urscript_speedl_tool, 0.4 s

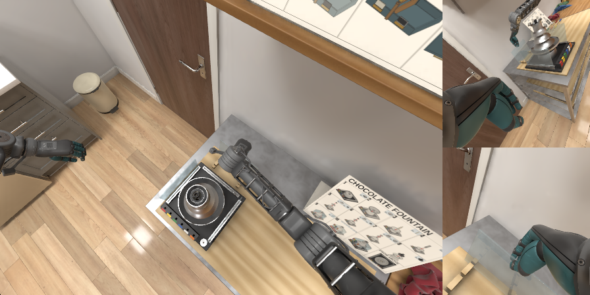R 78 809 295, -1 100 -1, 54 2 84, 0, tips 15 38 124, 21 53 125, 4 52 125, -13 50 122. L -582 722 239, 0 100 -1, -94 -1 -35, 14, tips 15 -32 124, 21 -61 125, 4 -61 125, -13 -61 122. Base. Head 0 68. Camera 984, 0 93 37, 100 0 0

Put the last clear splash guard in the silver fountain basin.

speedl(in_tool([-0.002, 0.005, -0.058, 0.00, 0.00, -0.13]), a=5) # right
rq_move(255) # right
set_thumb([0.000, 0.000, 0.000]) # right
set_index([0.000, 0.000, 0.000]) # right
set_middle([0.000, 0.000, 0.000]) # right
set_ring([0.000, 0.000, 0.000]) # right
speedl(in_tool([0.000, 0.000, 0.000, 0.00, 0.00, 0.00]), a=5) # left
rq_move(217) # left
set_thumb([0.000, 0.000, 0.000]) # left
set_index([0.000, 0.000, 0.000]) # left
set_middle([0.000, 0.000, 0.000]) # left
set_ring([0.000, 0.000, 0.000]) # left
set_base([0.000, 0.000, 0.000])
set_head([0.00, 0.00])
